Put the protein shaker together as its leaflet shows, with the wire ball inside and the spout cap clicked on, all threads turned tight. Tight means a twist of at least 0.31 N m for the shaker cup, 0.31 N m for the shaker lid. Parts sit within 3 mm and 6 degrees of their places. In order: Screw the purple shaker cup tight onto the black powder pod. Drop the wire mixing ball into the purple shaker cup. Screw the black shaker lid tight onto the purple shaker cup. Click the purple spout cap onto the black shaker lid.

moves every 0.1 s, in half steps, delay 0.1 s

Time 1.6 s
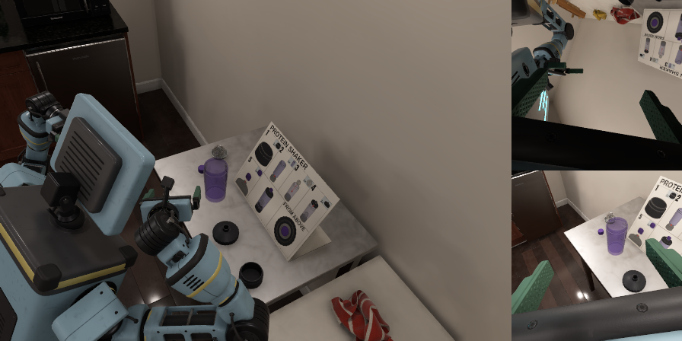C547 R466702413501543590599487505110e518730338 L393719473582519446551518584110e320781502

hold
R500496500 L500496500
R499486498e499490506 L499486498e488482496
R499472498e497478507 L499472498e481466494
R499460498502500499500e495466503 L499460498502500499500e483454493
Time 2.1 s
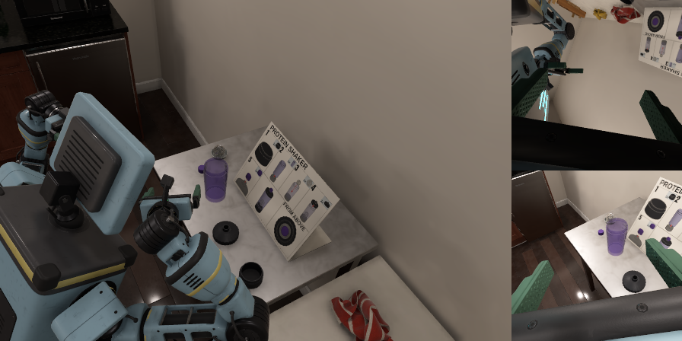C547 R466701413501543590599487505110e518729339 L393717473582518446551518584110e319779501

R499452498e494458502 L499452498e484446494
R496442498e492448503 L499442498e483436497
R496444498e493450500 L497444500e486440498
R499450498e493456497 L497452500502500499500e489448495
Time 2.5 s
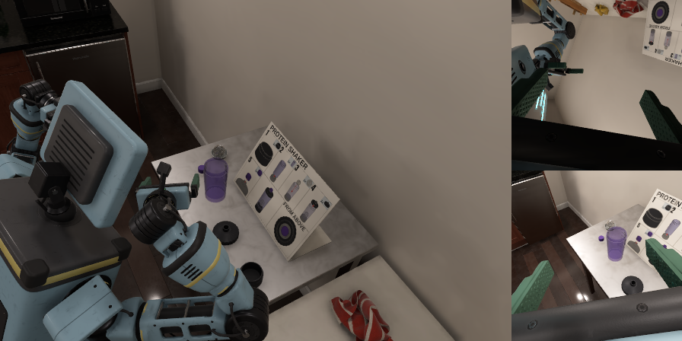C547 R465688412501542591599487505110e517720340 L392705472583518447551517584110e316767501

R500456497502500499500e494460495 L499456498e493456493
R499456498e491460491 L499454498e491454491
R499456498e491456487 L499454498e493454490
R499458498e490458485 L499458498e492456489
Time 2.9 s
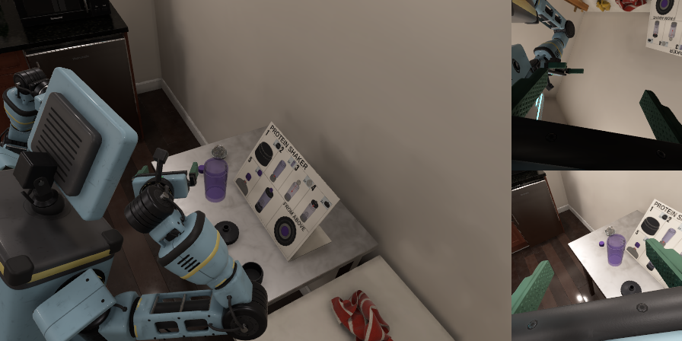C547 R465679412501541591599486505110e515711339 L392696472583518447551516584110e314756499

R499458498e488460484 L499458498e491456487
R499458498e486460483 L499458498502500499500e491454487
R499458498500500497500e486460483 L500458500e491454487
R500462500e483464483 L500462500e490456485
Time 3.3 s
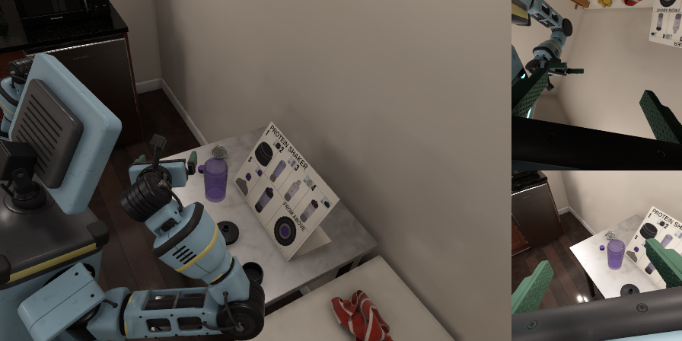C547 R465669412501541591599486505110e513702335 L391685472583518447551515585110e312746497

R501464502500500500500e482468481 L501464502e488456484
R504470502e479472478 L502468503498500501500e487458482
R506480505497502502500e477480475 L505476504497500502500e485464479
R507494507e482492481 L506492505e484476482
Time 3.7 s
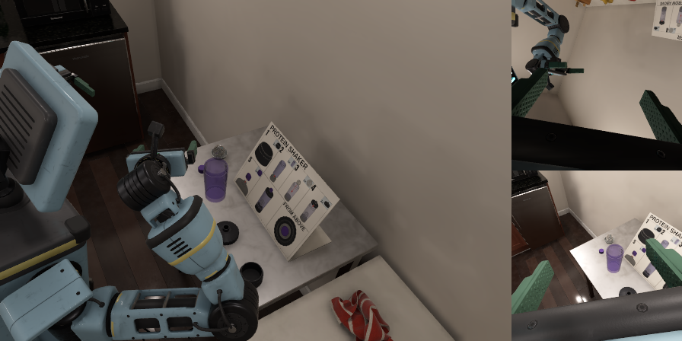C547 R465661412501541591599485505110e509695331 L392678472582518446551516584110e310736494

R507504507497500502500 L507504507498498504500e489488491
Le494500499
R501498502 L500498500500500500500
L496492498
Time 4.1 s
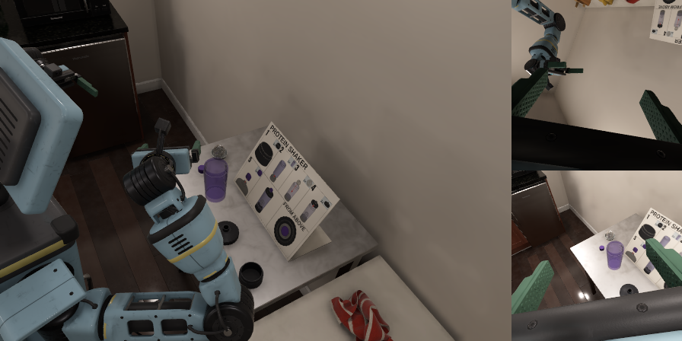C547 R467662414501544590599488505110e507695329 L393679473582519447550519584110e308734491

hold
B501499497
B506497487
B513494471
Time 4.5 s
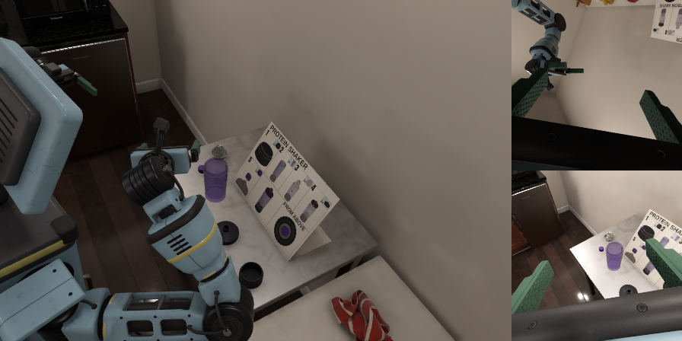C547 R467661413502543590599487505110e507694329 L394678473582519446551518584110e308733491

B520490455
B526487443
B530485434
B531484431
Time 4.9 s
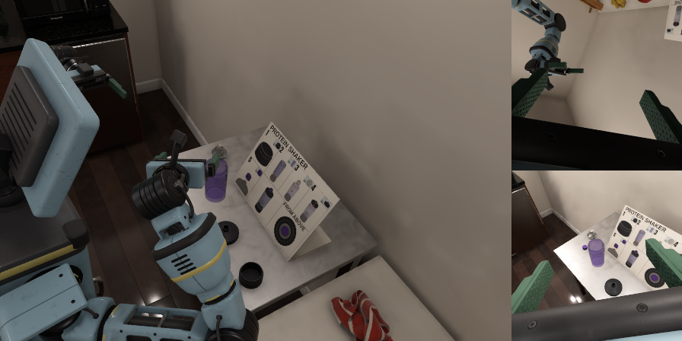C547 R481661403514543589599487490110e509694316 L418678473574519435563518576110e331733502

L499498498 B529484433
B526485439
B522488450
B516492465
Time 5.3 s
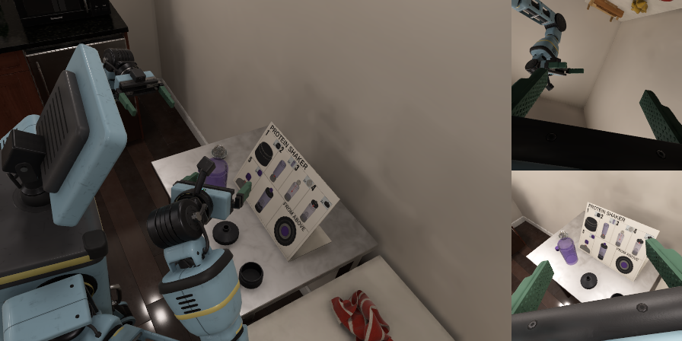C547 R499661386531543585595487472110e509694295 L450678467559519422576518562110e372733512

B508496482
hold
hold
hold
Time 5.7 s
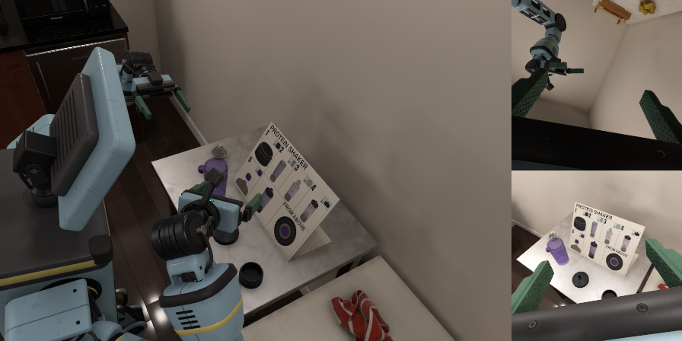C547 R503661381535543583594487467110e508694288 L457678464556519419579518558110e386733514

hold
hold
hold
hold
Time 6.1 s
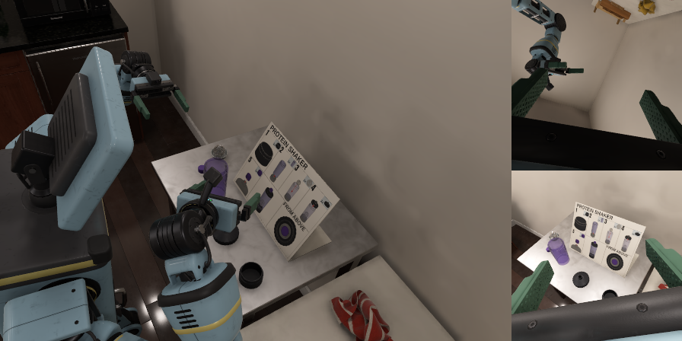C547 R502661381535543583594487467110e508694288 L457678464556519419579518559110e385733514

R498504501 L498502501501500502500
R505526504500502500500 L507516507503498510500
R512552506501504502500 L518534514503496522500
R521578512501506502500 L527552525507494534500
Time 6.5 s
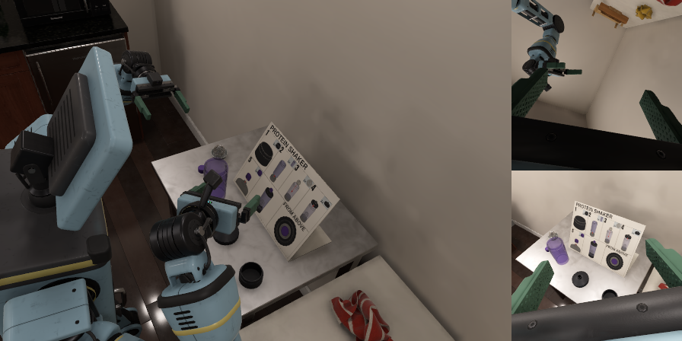C547 R503665382536543583593487466110e508695287 L458680466556522420577521560110e385732514

R530598515501508502500 L533564533511490544500
R542612517501508502500 L540572543514484551500
R547618518504508502500 L545574549515482553500
R549620517504510502500 L547574552518478553500
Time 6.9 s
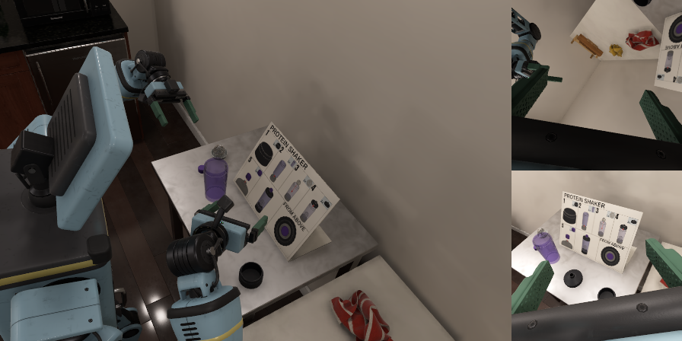C547 R511687385540543581591489461110e505709282 L466695473550547427561540568110e383725516

R549622517501510502500 L548574554518476553500
R547622518501510502500 L548570554519472551500
R546624516502510503500 L550570553521470547500
R542624514504510502500 L550572550522468545500
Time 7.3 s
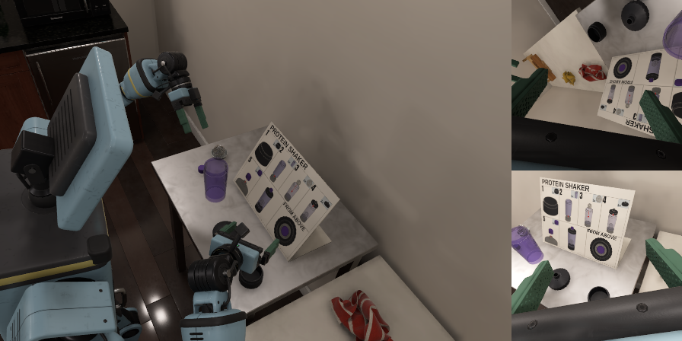C547 R521713390545542579589492454110e499724277 L476710485539572443529549582110e392719517

R535626515504510502500 L550574546524466544500
R526630513504510502500e465576505 L546578541525464541500e552482490
R518630514503510500500e458578510 L542582534527462538500e543478492
R504630512503512500500e454578511 L532588528528462536500e537484491
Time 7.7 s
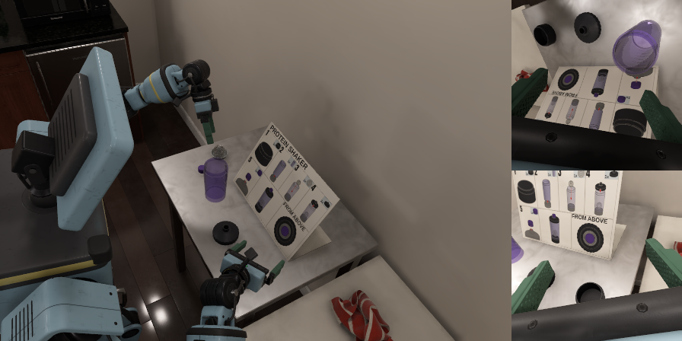C547 R528741393550540577585495448110e492739277 L486727495524591465492538592110e405716516

R489626513504512502500e446576514 L522590521530462532500e538498488
R471628511502510503500e434580515 L509592513531462530500e531512488
R455618510503510500500 L501580504529466524500e522508489
R442606512503510500500 L493564500522474517500e511500495
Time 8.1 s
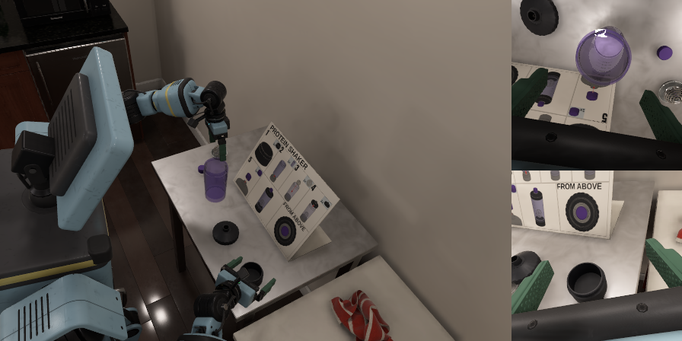C547 R525768396555539574581498441110e481756280 L490746499507599490460512591110e413715513

R441590517504510502500 L490548500515482511500e504500499
R462570522503508500500 L493526500
R486554525501504502500 L498510501501498502500
R500526517
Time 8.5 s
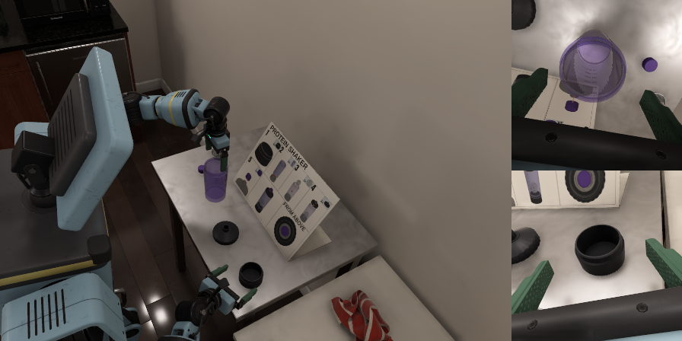C547 R515786400559538571577500436110e465770284 L488755499500600500449500586110e414716513

R502510506500502500500 L502500499500500500500
hold
R500498500500500500500
R500498500
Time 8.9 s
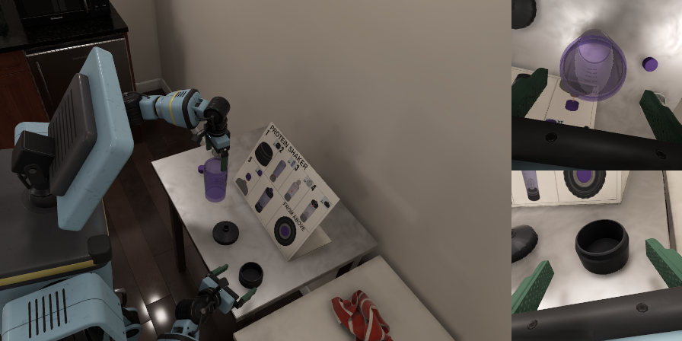C547 R515788401560538571576500435110e463772287 L489755499500600500449500586110e414716513

R503502500 L500502500
R510514507 L500520493
R518526514 L498542487
R525536521 L497550490
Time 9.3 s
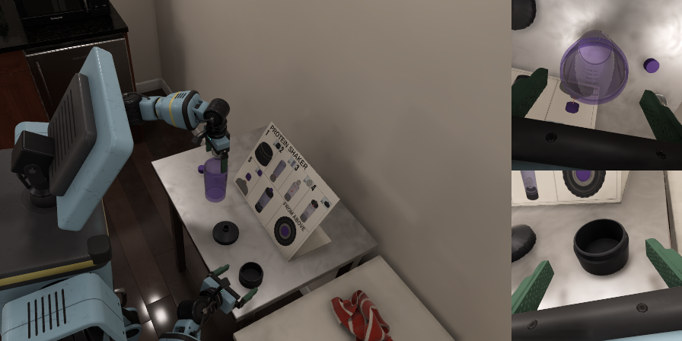C547 R517790402559538571577500436110e463772288 L488757498500600500449500586110e414716512

R527536525 L499546496
R526526526 L500540500
R521516522 L500534500
R517512520 L500520500
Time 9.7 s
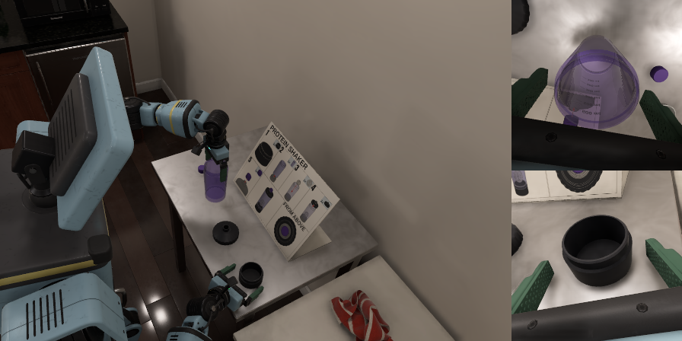C547 R522796408560538571577500436110e465774294 L488767497500600500449500586110e413720512

R516512518
R511506512
hold
hold
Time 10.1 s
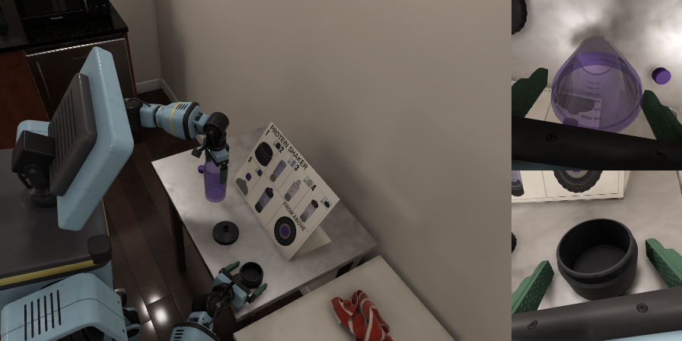C547 R525798411560538571577500436110e467774298 L488769497500600500449500586110e413721512

hold
R500500500500500500460 L500500500500500500460
R500500500500500500460 L500500500500500500460
R500500500500500500460 L500500500500500500460
R500500500500500500460 L500500500500500500460
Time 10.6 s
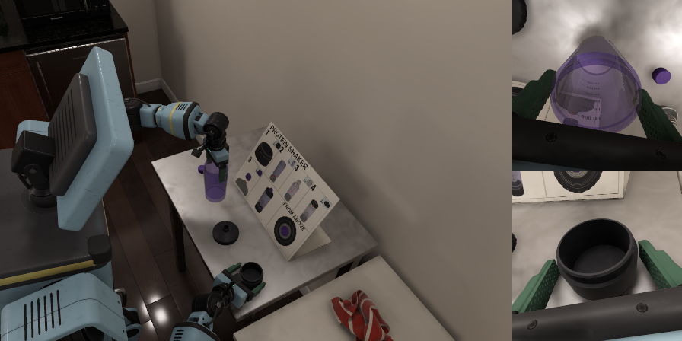C547 R525798411559538571577500436087e467774298 L488769497500600500449500586093e413721512

R498500501500500500460 L500500500500500500490
R500500500500500500490 L500500500500500500490
R501490504500500500490 L500488500500498500490
R505472514500504500490 L500466500500494500500
R513468540500508500500 L511444485500482500500
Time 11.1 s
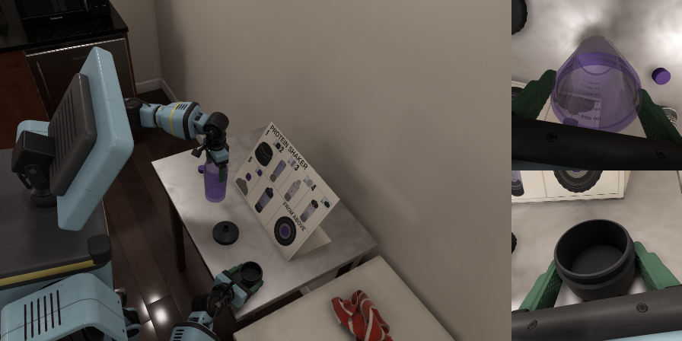C547 R525798411559538571577500436079e467774298 L488768497500600500449500586092e413721512

R523488574500514500500e497518593 L526438457500462500500
R529504592500516500500e490520620 L542446428500444500500e561474476
R529502592500516500500e490510617 L556458409501434502500e576470466
R523506570500512500500e493502593 L563470399501428502500e584466455
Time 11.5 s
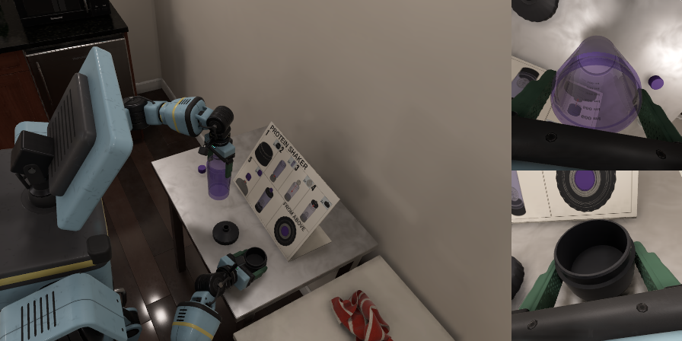C547 R528794422564538566572500430079e467777315 L492757491500600500433500574092e420717509

R512514541500508500500 L567476394500426500490e585472444
R506522518500506500500 L570478394500424500490
R502524506 L570482394500424500490e582482425
R500518500 L569484397500424500500e576470421
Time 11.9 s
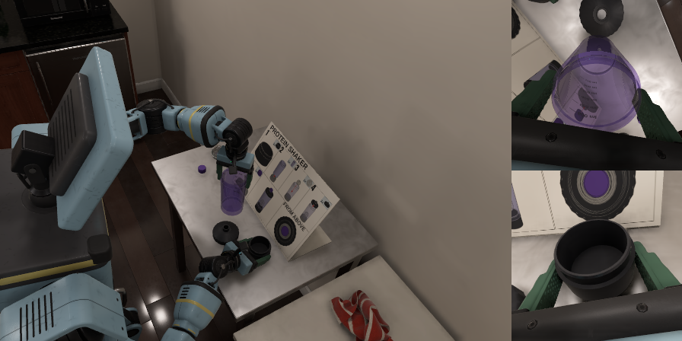C547 R532796435570538561566500425079e465777330 L506751469500600500404500530091e439711497

R499508498 L572486397502422499500e571472410
L573492402502424499500
L568498410499428498500
L553512430499440498500
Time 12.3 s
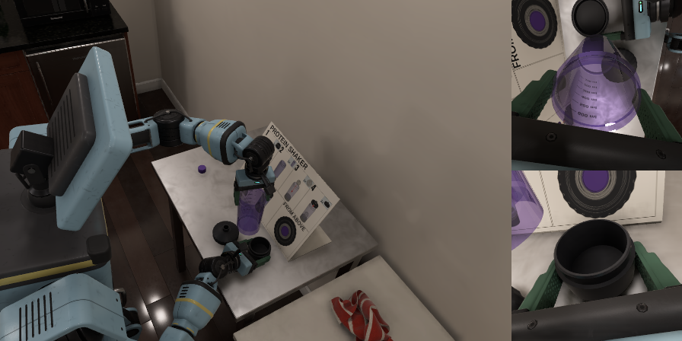C547 R533798436570538560565500424079e465777330 L523748444499600500406499467091e455706478

L533528460500460497500
L514530482502478499500
L505514497500490500500
L502502499
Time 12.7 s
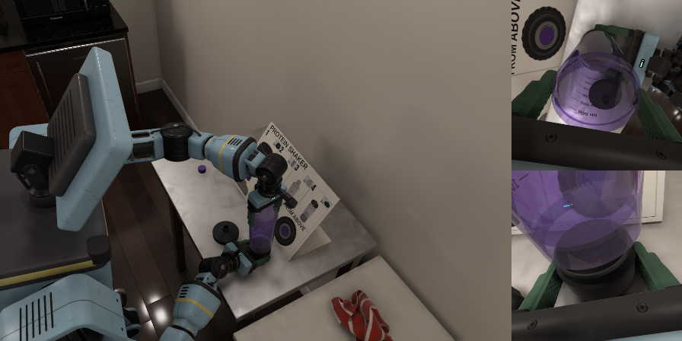C547 R533798436570538560565500424079e465778330 L531753434500600501421500438091e461707465

hold
hold
R499504498 L499504506
R499502498 L500508510
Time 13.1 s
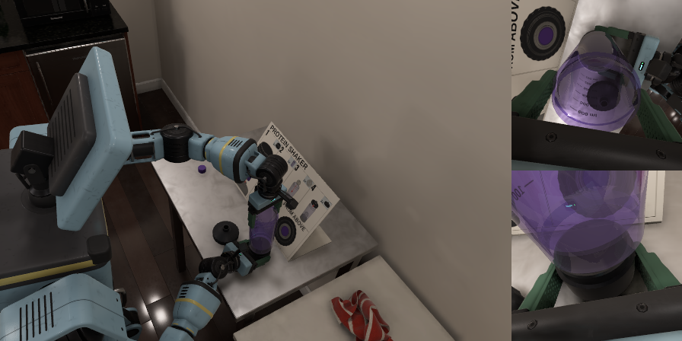C547 R533798436570537561565500424079e464778330 L531753434500600500422500437091e461707465

R499500498 L500510510
L499510506
L498516501
L500520500
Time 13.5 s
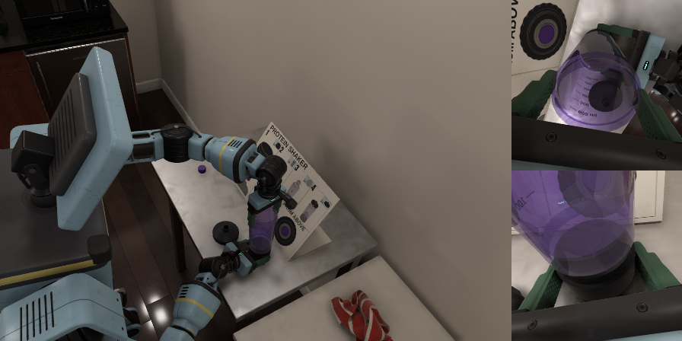C547 R532798436570538560565500424079e465778330 L531756436500600500422500437091e461709466

L500518500
L500514500
L500510500
L500512500500508500500
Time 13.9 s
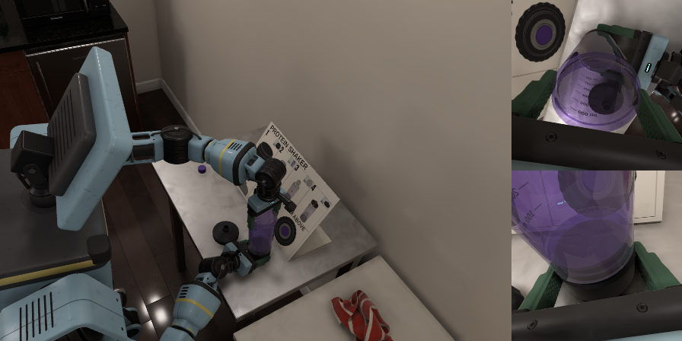C547 R532798436570538560565500424079e465777330 L531758436500600500422500437091e461710466

L500512500500548500500
L500510503500592500500
L498510504498614501500
L497510502498618501500
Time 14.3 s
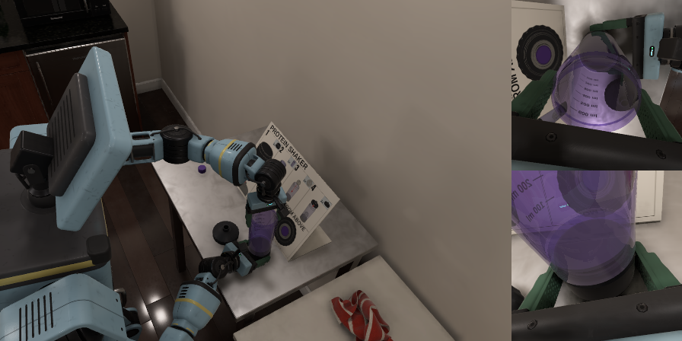C547 R532798435570538560565500424079e464777330 L531758435501600501406501467091e461710466

L494512502500618503500
L494512502501620504500
L493512505502620506500
L493512507502618506500
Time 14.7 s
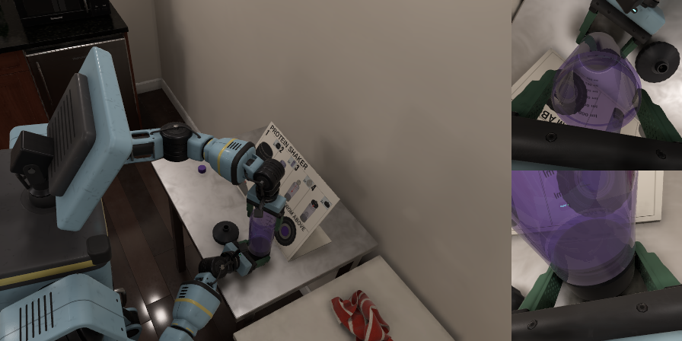C547 R532798435570538560565500424079e464778330 L531759435503600499414503550091e460709468

L494510509503618505500
L494510509505618504500
L495510511505618504500
L495510511507618503500
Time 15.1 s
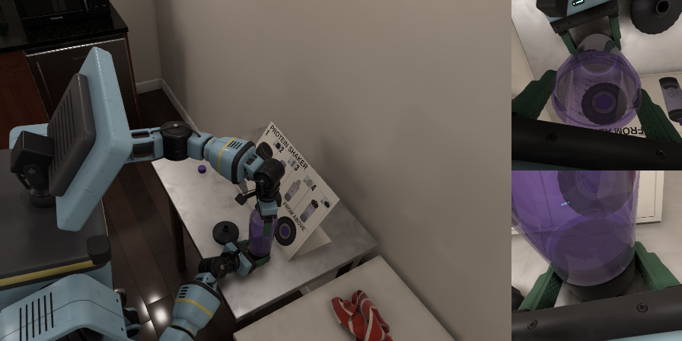C547 R532798435570537560565500424079e464778330 L531759435502600497494503600091e460708468

L495510511507618503500
L497512510506618501500
L499512508504618499500
L499512508504618499500
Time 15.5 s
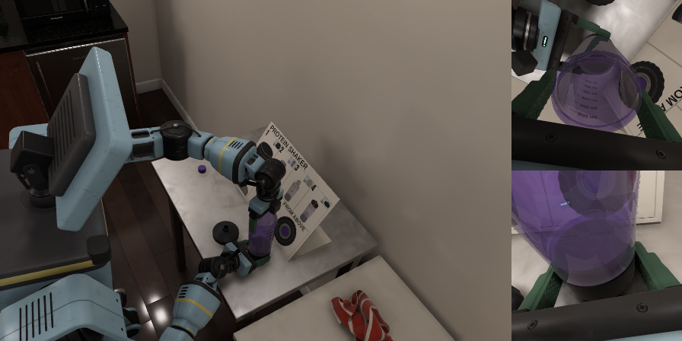C547 R532798435571537560565499424079e464778330 L531759435500600498564501577091e460707467

L499512508504618499500
L499512508503618500500
L499512508503618500500
L499512508503620500500
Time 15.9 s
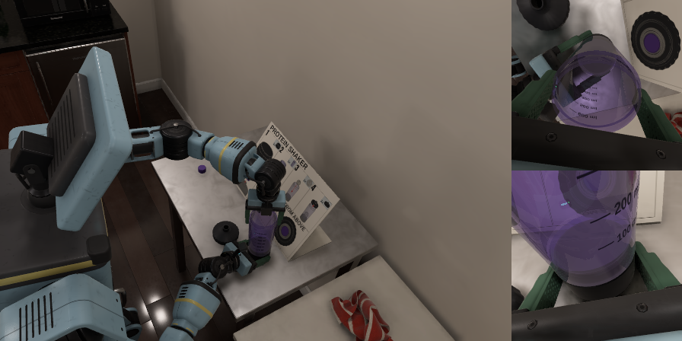C547 R532798436570538560565499424079e464778330 L531759435501600499600499490091e460706467

L499512508503620500500
L497512507501618502500
L497512507502618503500
L497512507504618502500
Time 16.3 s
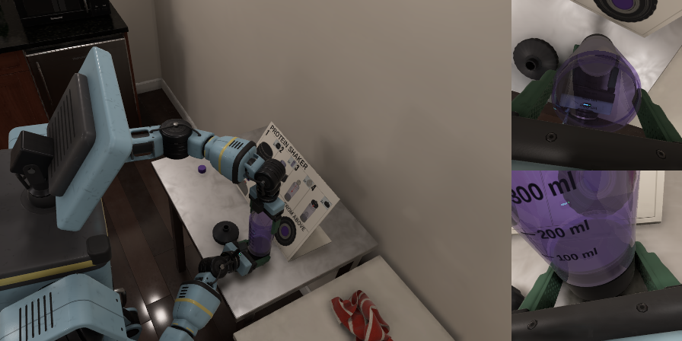C547 R532798436570538560565499424079e465778330 L531759435502600499557498418091e460706468

L497512507504618502500
L496512508504610502500
L496512508502570503500
L496512508502526503500
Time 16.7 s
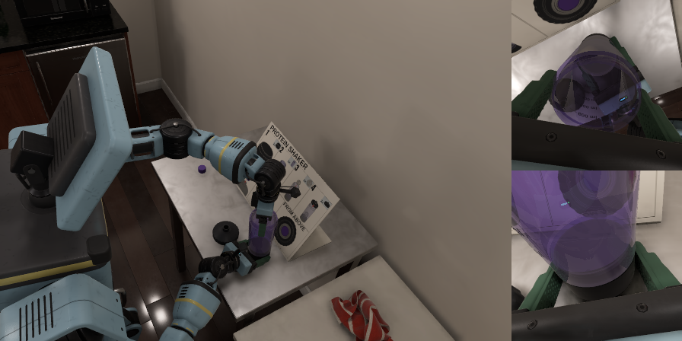C547 R532798436570538560565499424079e465778330 L531759435502600499480499402091e460705467

L497512507504506502500
hold
L497512507502500503515
hold
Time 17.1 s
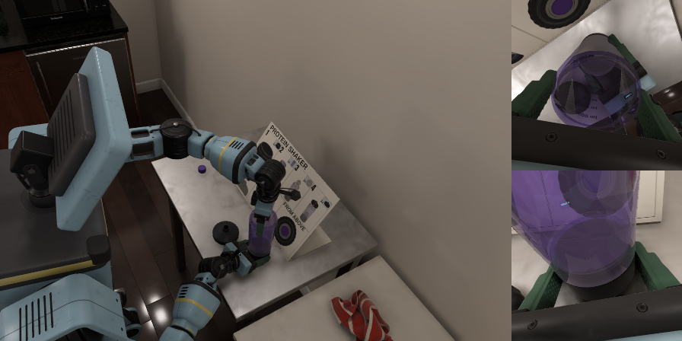C547 R532798436570538560565499424079e464778330 L531759435501600499475499403091e460705467

hold
hold
L500498500503492500500
L500496497501452502500
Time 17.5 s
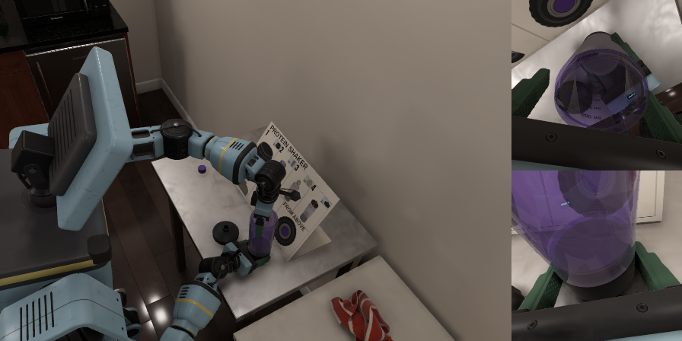C547 R532798436570538561565500424079e465778330 L531760436500600500476500403106e460706467

L499492496500408500500
L499494496500388500500
L499498498500384500500
L500500500501384502500
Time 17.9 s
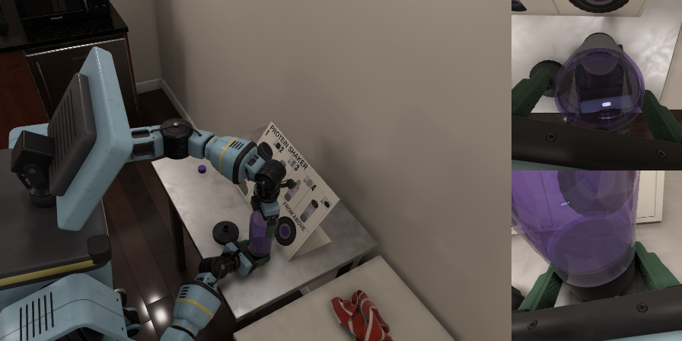C547 R532798435570538560565500424079e465777330 L531759435500600500540500408106e461705467

L498502501501382502500
L500502500500382500500
L498502501500384500500
L498502501500384500500
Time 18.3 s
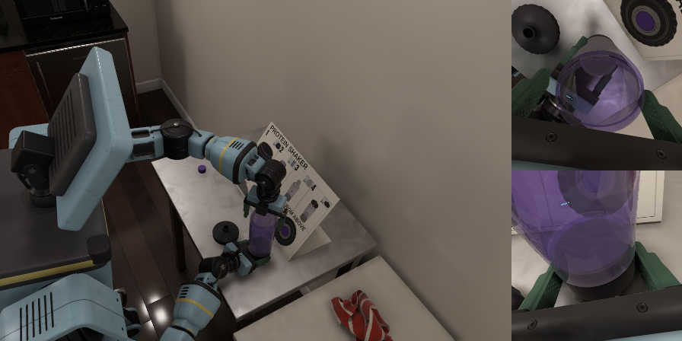C547 R532798435570538560565500424079e465777330 L531759435500600500596500472106e461705467

L497502500500382500500
L499502498501384502500
L500502500501392502500e500510497
L500502500500430500500
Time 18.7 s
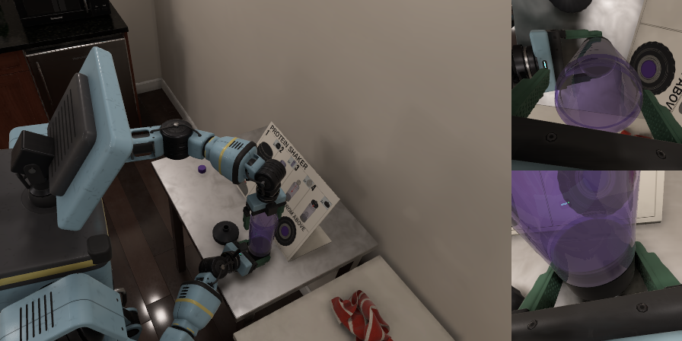C547 R532798436570538560565500424079e465777330 L531759435500600500584500554106e461706467

hold
hold
hold
hold
hold
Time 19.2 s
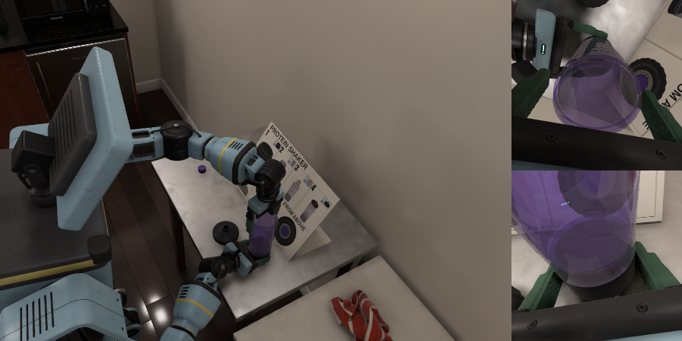C547 R532798436570538560565500424079e465778330 L531759435500600500571500570106e460707467

hold
hold
L499502498
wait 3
L501500502500500500460
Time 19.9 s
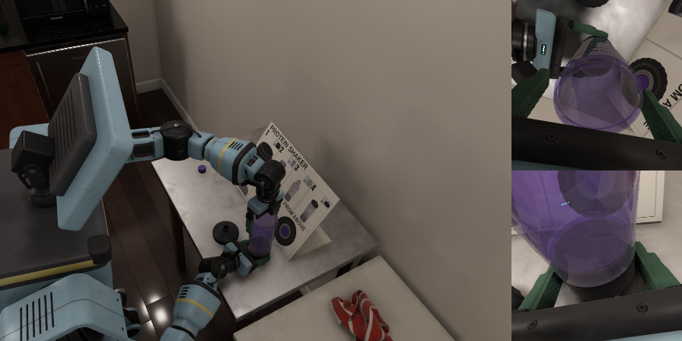C547 R532798436570538560565500424079e465778330 L531759435500600500571500570106e460707467

L500500500500500500460
L500500500500500500460
L499500498500500500490
L501500502500524500490
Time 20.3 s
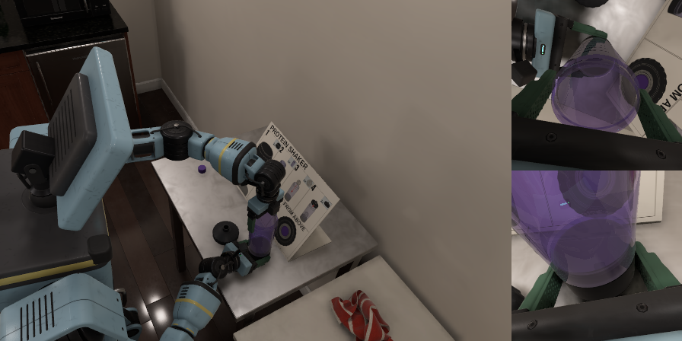C547 R532798436570538560565500424079e465778330 L531759435500600500571500570093e460707467

L504500502500566500490
L505502504500598500500
L505502504500608500500
L504502502500610500500
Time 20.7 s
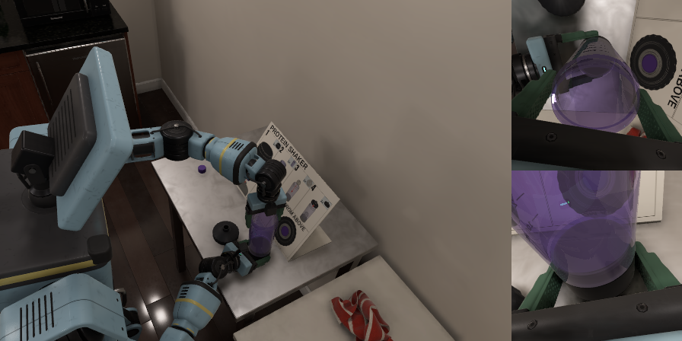C547 R532798436570538560565500424079e465778330 L531759435500600500597500525093e461707467

L503502500500610500500
L503502500500610500500
L502502499501610502500
L502502499501610502500
